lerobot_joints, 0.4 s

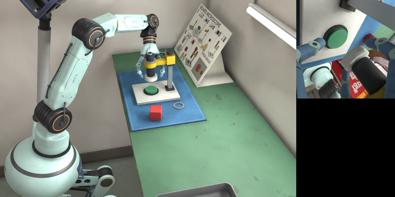R joints -33 16 79 -35 103 138, 430 108 93, -12 -64 -76, -17 -74 65, 82, tips 0 -49 147, 43 24 147, -42 24 147. Torso joints 57. Base. Camera 160 -1113 852, 16 80 -58, 97 -22 -3
{"j1.pos": -33.1, "j2.pos": 16.4, "j3.pos": 78.9, "j4.pos": -35.4, "j5.pos": 103.0, "j6.pos": 137.6, "grip.pos": 58, "thumb_x.pos": 0.0, "thumb_y.pos": -49.2, "thumb_z.pos": 146.8, "index_x.pos": 42.8, "index_y.pos": 24.5, "index_z.pos": 146.6, "middle_x.pos": -42.5, "middle_y.pos": 24.4, "middle_z.pos": 147.0, "t1.pos": 57.3, "forward.pos": 0.0, "left.pos": 0.0, "turn_left.pos": 0.0}

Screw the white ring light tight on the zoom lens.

{"j1.pos": -33.8, "j2.pos": 14.6, "j3.pos": 81.5, "j4.pos": -37.0, "j5.pos": 100.9, "j6.pos": 135.4, "grip.pos": 39, "thumb_x.pos": 0.0, "thumb_y.pos": -34.4, "thumb_z.pos": 146.9, "index_x.pos": 30.4, "index_y.pos": 17.1, "index_z.pos": 146.7, "middle_x.pos": -30.1, "middle_y.pos": 17.0, "middle_z.pos": 147.0, "t1.pos": 57.3, "forward.pos": 0.0, "left.pos": 0.0, "turn_left.pos": 0.0}
